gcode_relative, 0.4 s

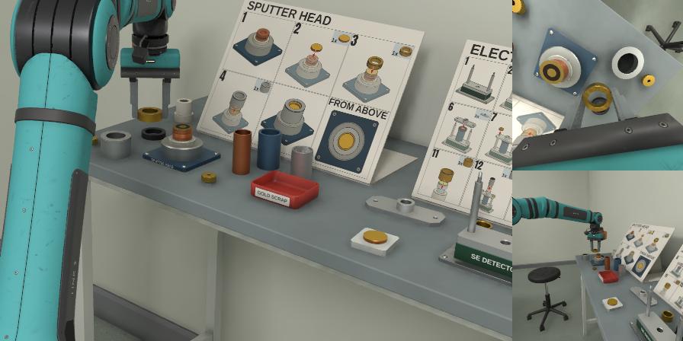R 679 553 75, 0 0 -100, -80 60 0, 47. Camera -289 -718 600, 66 66 -37, 72 -69 5

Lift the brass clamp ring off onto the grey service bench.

G91 G1 X-6.1 Y34.5 Z-12.3 A0.5 B-0.1 C-15.5 S37.0
